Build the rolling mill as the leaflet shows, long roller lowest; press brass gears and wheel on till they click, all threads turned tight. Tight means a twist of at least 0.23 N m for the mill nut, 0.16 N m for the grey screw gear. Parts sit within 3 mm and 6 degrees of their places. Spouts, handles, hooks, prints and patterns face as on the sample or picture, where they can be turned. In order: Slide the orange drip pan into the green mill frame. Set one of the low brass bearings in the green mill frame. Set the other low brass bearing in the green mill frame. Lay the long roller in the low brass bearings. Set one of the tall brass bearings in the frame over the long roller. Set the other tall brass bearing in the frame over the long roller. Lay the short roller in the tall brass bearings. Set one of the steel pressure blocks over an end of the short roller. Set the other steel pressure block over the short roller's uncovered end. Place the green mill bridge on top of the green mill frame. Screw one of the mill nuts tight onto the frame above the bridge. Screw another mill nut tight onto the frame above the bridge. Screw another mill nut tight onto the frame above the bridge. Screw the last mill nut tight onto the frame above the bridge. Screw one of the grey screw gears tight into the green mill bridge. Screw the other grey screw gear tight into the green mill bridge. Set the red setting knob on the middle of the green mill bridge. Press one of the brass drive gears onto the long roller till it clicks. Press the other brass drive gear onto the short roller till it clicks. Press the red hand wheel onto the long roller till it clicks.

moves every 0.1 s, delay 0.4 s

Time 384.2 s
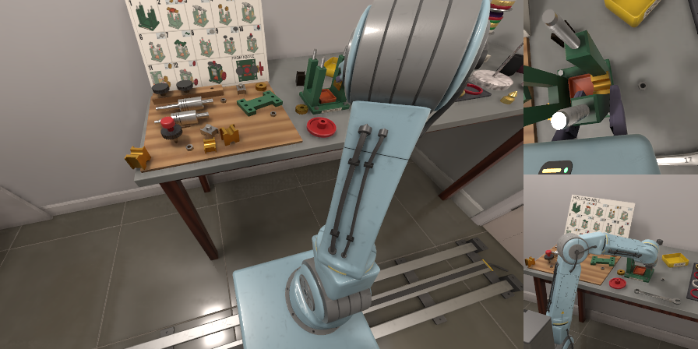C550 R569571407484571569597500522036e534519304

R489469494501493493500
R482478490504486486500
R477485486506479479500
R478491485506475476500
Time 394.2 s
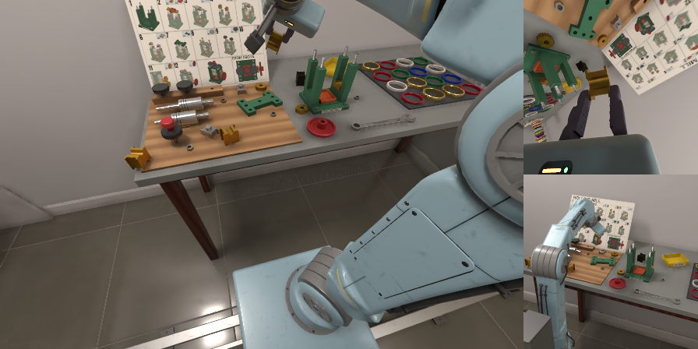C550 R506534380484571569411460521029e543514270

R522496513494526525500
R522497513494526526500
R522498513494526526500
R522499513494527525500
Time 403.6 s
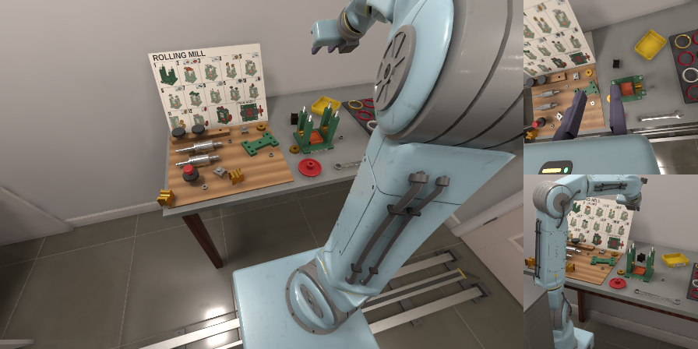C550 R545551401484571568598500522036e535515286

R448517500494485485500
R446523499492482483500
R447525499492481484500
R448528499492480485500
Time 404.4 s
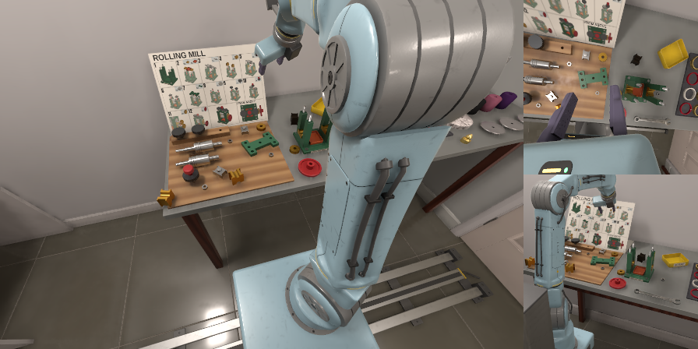C550 R508561401488585552580477556051e525516292

R454535497491478490500
R455537497491478491500
R455539497490477491500
R456540497490476492500
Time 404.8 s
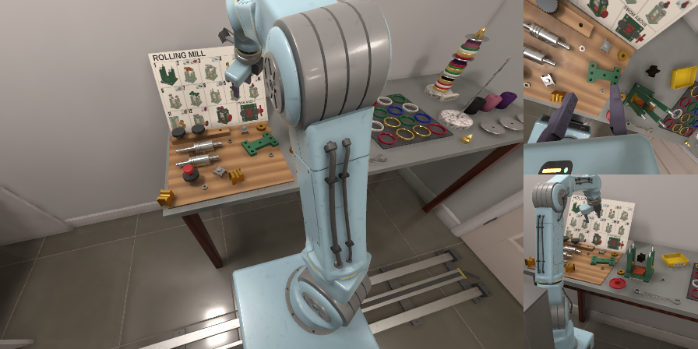C550 R486576400492593536551473582051e513521302

R457540497490476494500
R458541496489477495500
R461542497490478495500
R466539497492483497500
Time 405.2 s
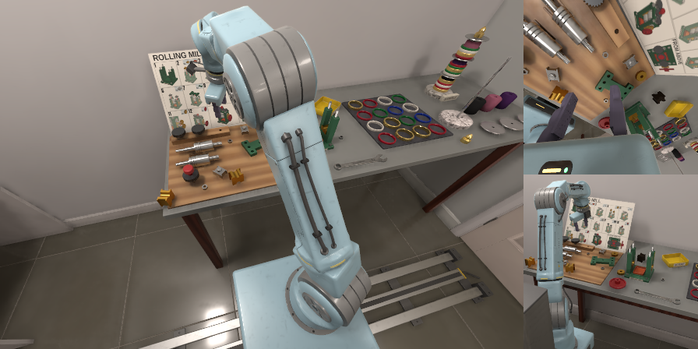C550 R466592399496598519516482597051e501529313

R473533497495489499500
R482524498498494500500
R489515500499498500500
R496506500
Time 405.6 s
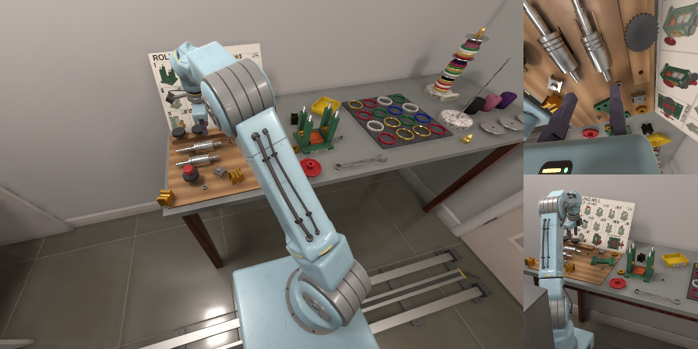C550 R448610398500600503481497598051e490542325

hold
hold
hold
R501506500
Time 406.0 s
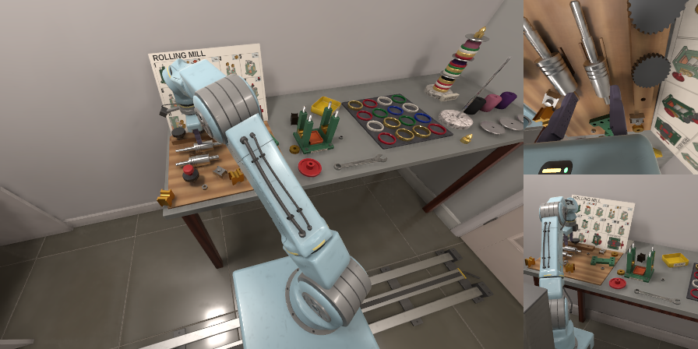C550 R441620397501600499474501596051e484550330

R501512500501501500500
R501517501
R501519500500501500500
R500518500
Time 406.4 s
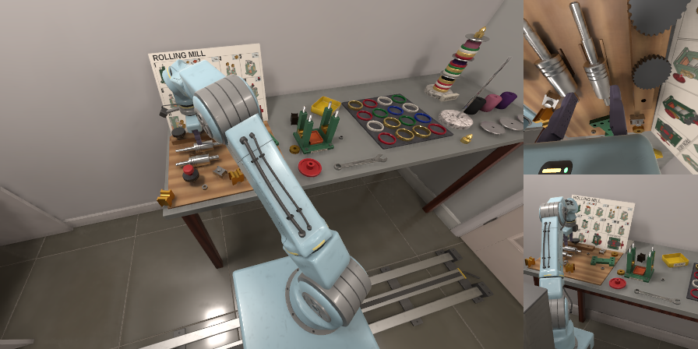C550 R441620397500600499474501597051e483550330

R500515499
R501511499
R501508498500500500460
R500504499500500500460
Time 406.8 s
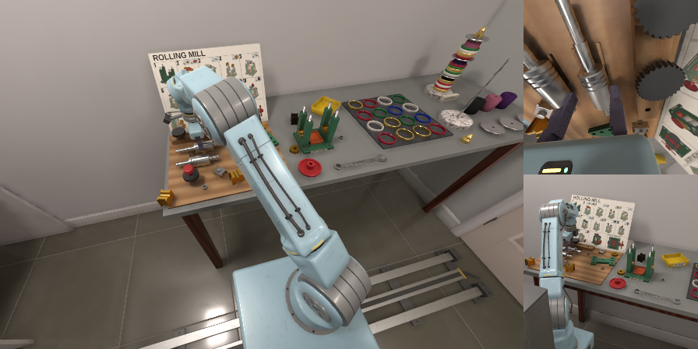C550 R442628397500600500475500597051e483552331

R499501499500500500460
R500500500500500500460
R500500501500500500490
R500500501500500500490
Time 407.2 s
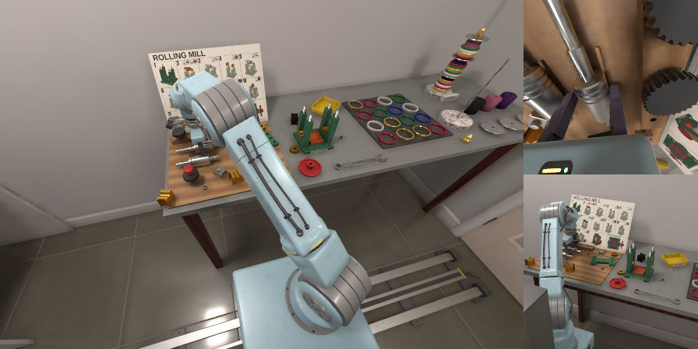C550 R442632397500600500475500597048e482553331

R500499500500500500490
R500495500
R501489500
R508481501500498500500
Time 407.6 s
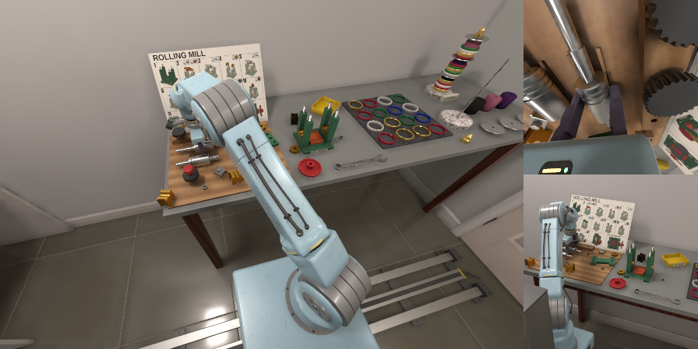C550 R442632397501600499475501597037e482553331

R516476501500495500500
R528472502500486500500
R536471502500476500500
R544472502500467500500
R548473502499460499500
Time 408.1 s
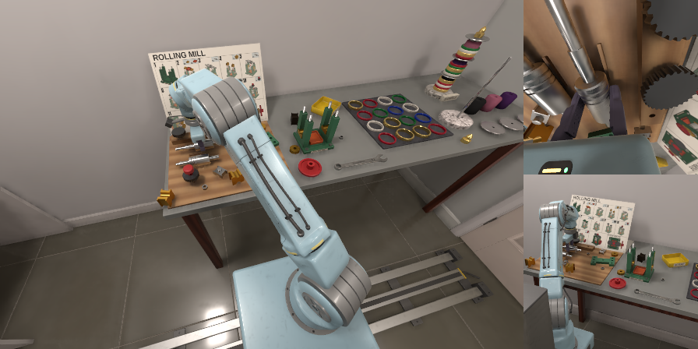C550 R443629397500600500474500597037e483551330

R548474502499458499500
R548476502500457500500
R549477502500458500500
R548478502500459499500
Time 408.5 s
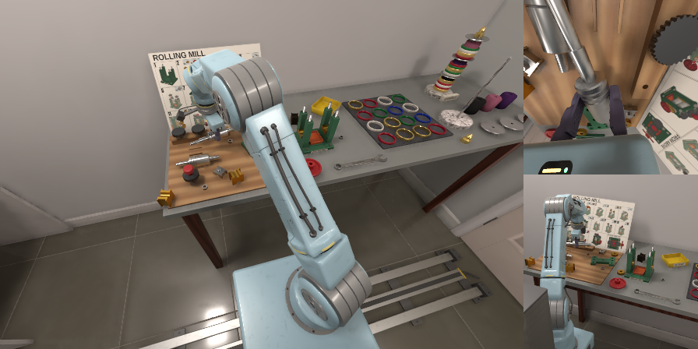C550 R458618398500600501443499582037e495541328

R547479503500459499500
R546480502500460499500
R546480502500461499500
R546481502500460499500
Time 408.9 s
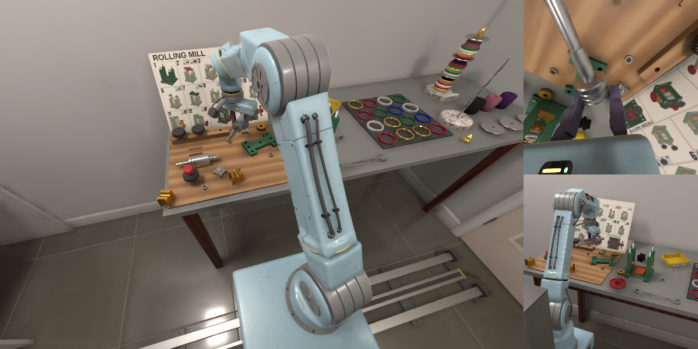C550 R480608398499600500405499531037e511533326

R546482503501461500500
R546484502501461500500
R546484502501462499500
R546486502501462499500
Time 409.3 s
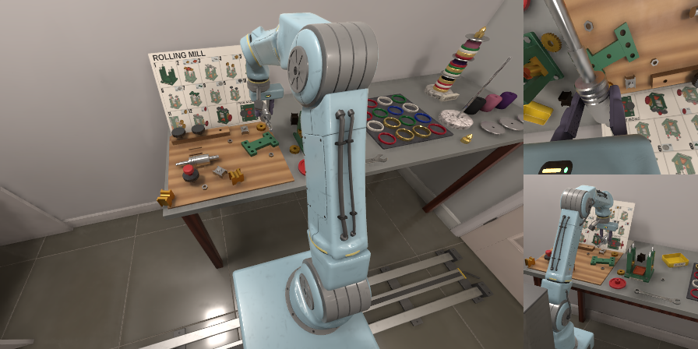C550 R500600399500600499404500471037e524529324

R547488503500462499500
R547489503500461500500
R547493503501462500500
R546498502501464500500
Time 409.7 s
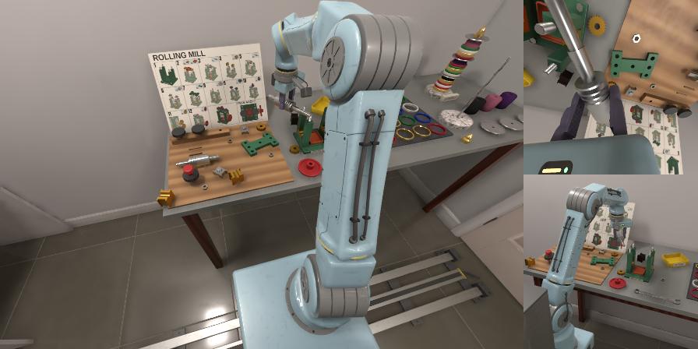C550 R520594400500600499437499423037e535527321

R540507502501471500500
R532516502501480500500
R518517501500489500500
R508513500
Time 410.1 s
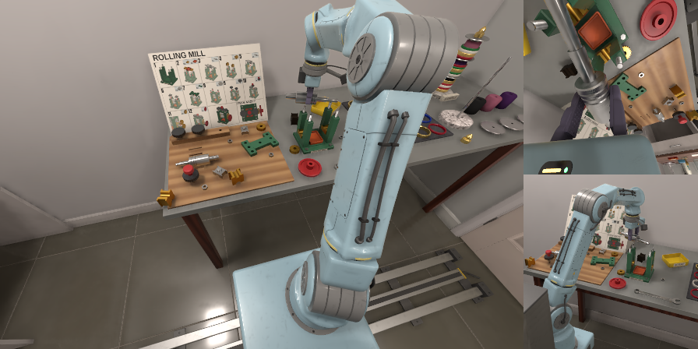C550 R541591401500600499489499401037e544526320

R501506500501499500500
R500501499
hold
hold
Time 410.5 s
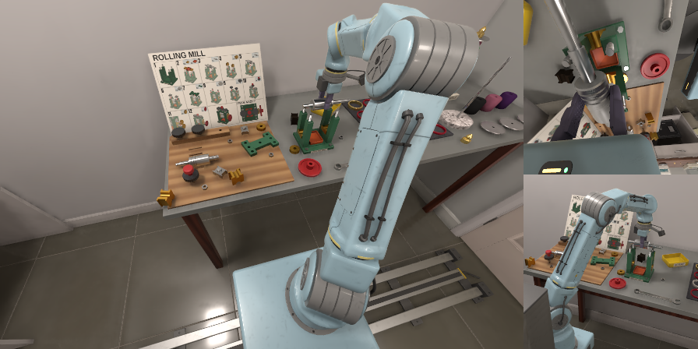C550 R555597402500600499522499402037e551528322

R499501500
R499506500500500501500
R499513500500499501500
R499519499
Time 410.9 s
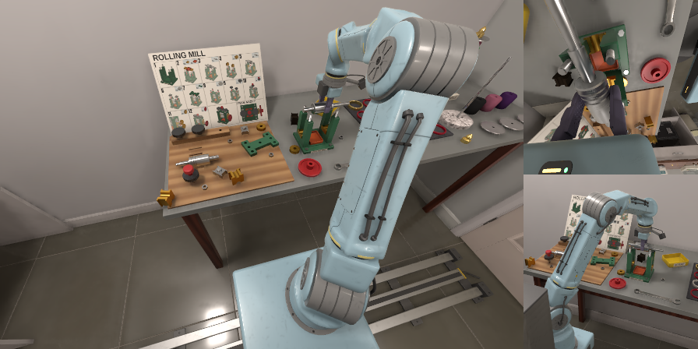C550 R555599401500600500523500403037e551528322

R499523499
R500523500
R500521500
R500517499
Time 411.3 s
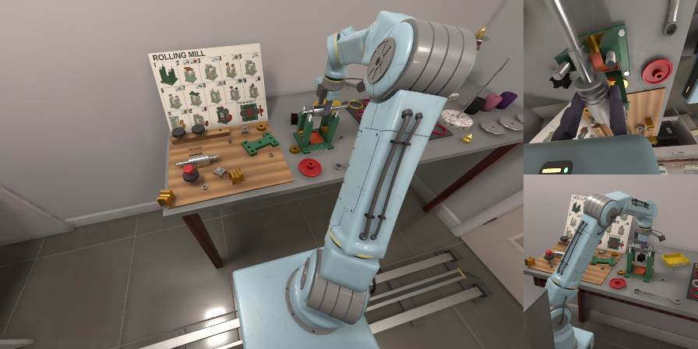C550 R555603402500600499523499403037e552529323

R500510499
R500506500e505502503
R500504500
R500504500
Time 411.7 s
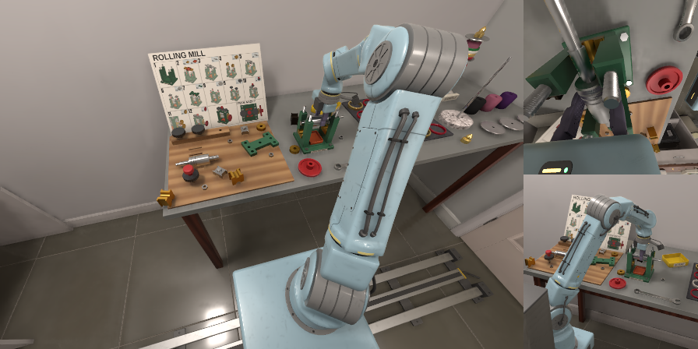C550 R555614401500600499523499403037e553531326

R500504500
R500505500
R500504499
R500503499
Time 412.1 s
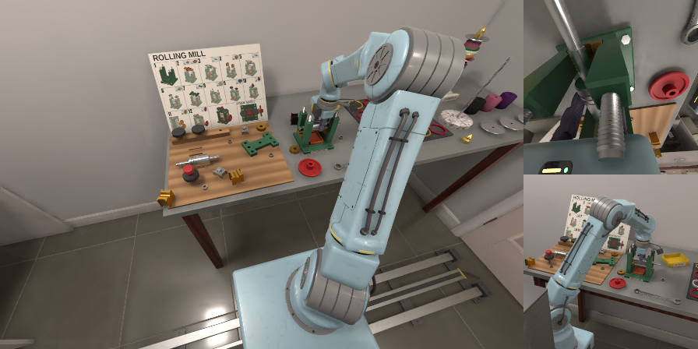C550 R555620401500600499524499403037e555533328

R500502500
R500501500
R500500500
hold
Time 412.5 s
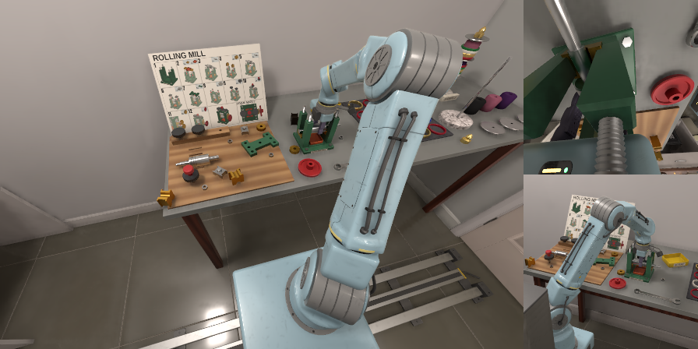C550 R555623401500600499524499403037e555533329

hold
R500498500
hold
hold
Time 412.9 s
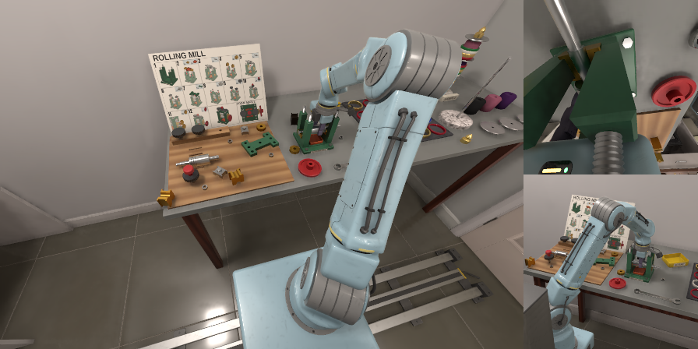C550 R555624401500600499524500403037e555534329

hold
R500497500
hold
hold
hold
R500500500500500500510
R500500500500500500507
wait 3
R500499499
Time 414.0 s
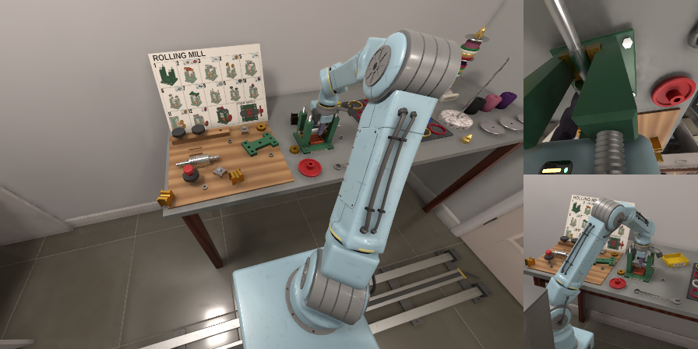C550 R555623401500600499524499403041e555534329

R500494498
R500483498
R500472499
R500464500
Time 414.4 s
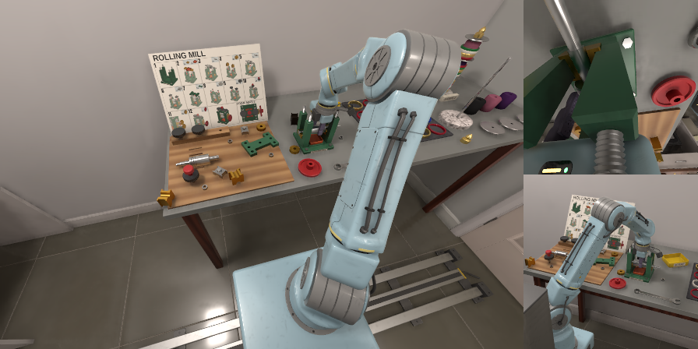C550 R555624401500600499524499403044e555534329

R499460499500500500497
R494460496
R487461491500499500500
R477471484500498500500
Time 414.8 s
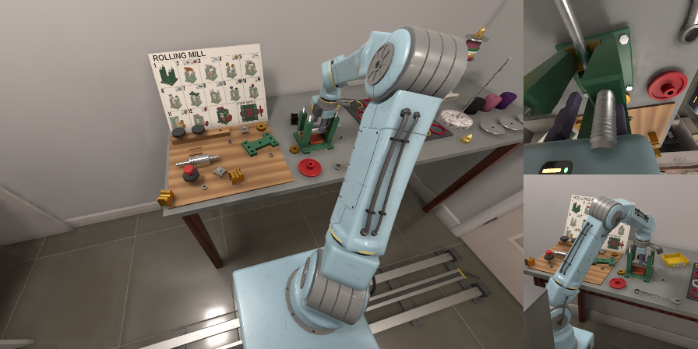C550 R555617401500600499524499403044e554532326

R468482478500497500500
R458495472499496500500
R454504468499496500500
R452510467500495501500
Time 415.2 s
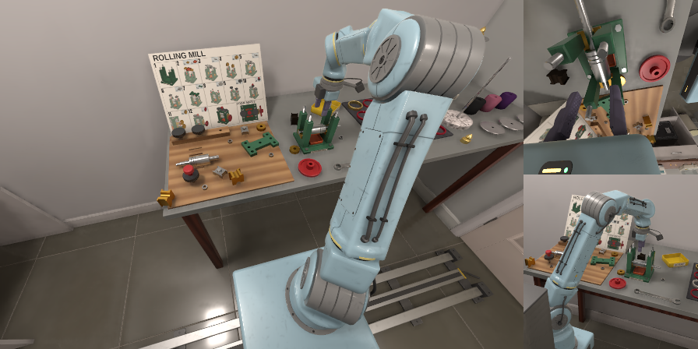C550 R552599399500600500524500403044e551527320

R453514467500495501500
R454517468500496500500
R453519467500496500500
R454520468500495500500
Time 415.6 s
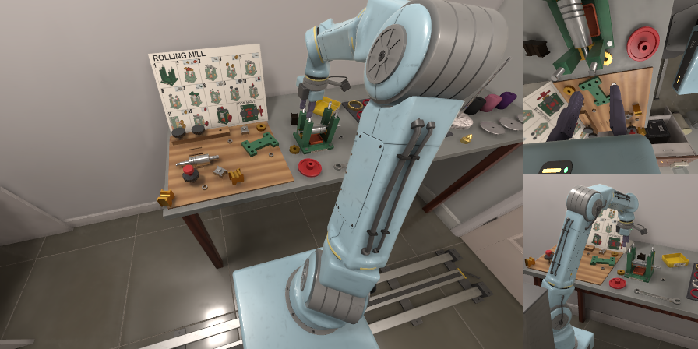C550 R535595387500600499529499404041e544521310

R454521468500495500500
R454522468500495500500
R456522469500496500500
R459521472500497500500
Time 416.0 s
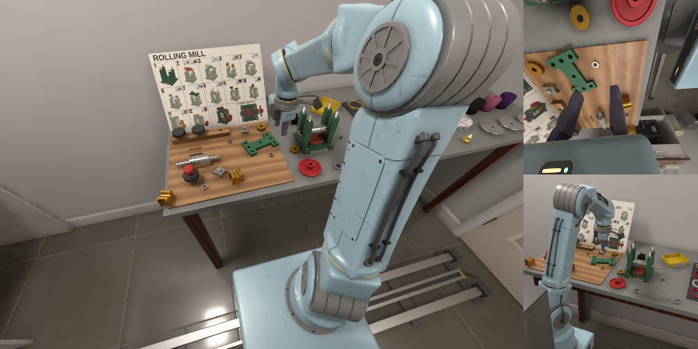C550 R514603373500600499536500407041e537518302

R466519476500497501500
R477514484
R488509491
R495505496
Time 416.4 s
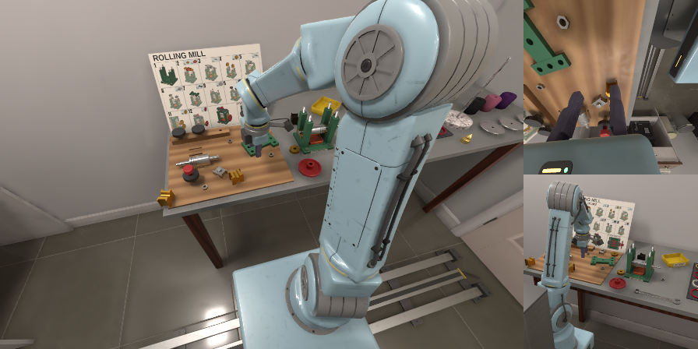C550 R494612359500600500543500410041e531518301

hold
hold
hold
hold
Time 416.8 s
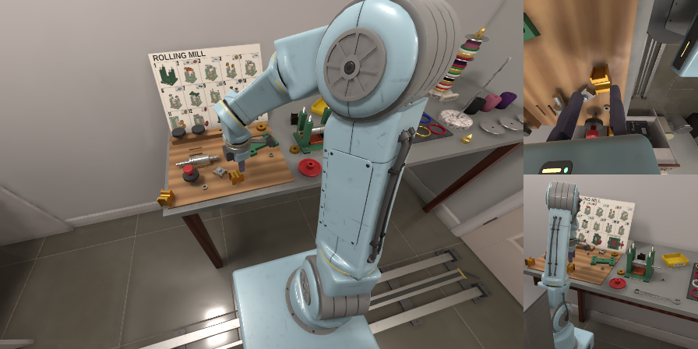C550 R483619352500600500545500411041e528519303

R500505502500500499500
R501511503
R501516503
R500517501
R499514502
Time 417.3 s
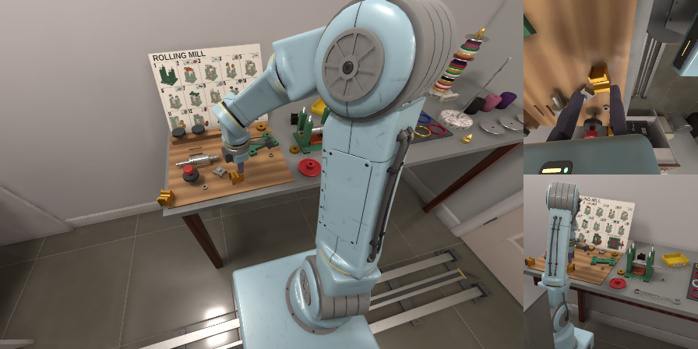C550 R483619352499600500545500411041e528519303

R499509502500500500460
R500505501
hold
R500500500
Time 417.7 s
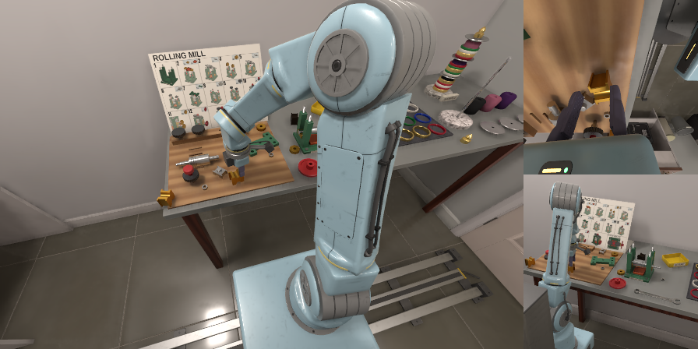C550 R483625353500600499545499411041e526521308

hold
hold
R500499500
R500494500
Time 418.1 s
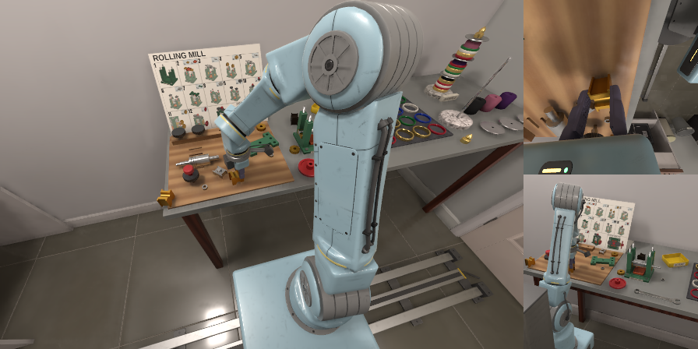C550 R483628353500600500545499411029e526522310

R500488500
R504480503
R510473507500501500500
R519467514500506500500
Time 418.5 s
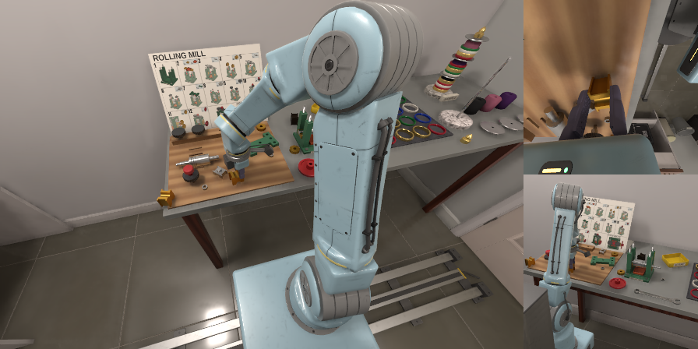C550 R483628353500600499545499411029e526522310

R527464519500513500500
R534464524500523500500
R538465526500530500500
R540468528500533500500
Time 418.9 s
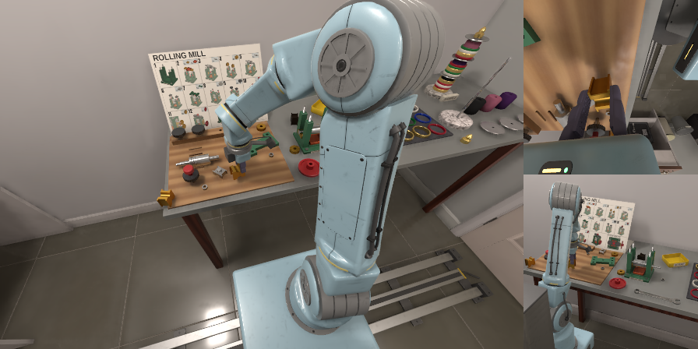C550 R485620355500600499544499410029e528520305

R542471529500534500500
R543475530500534500500
R545477531500534499500
R545480531500533499500
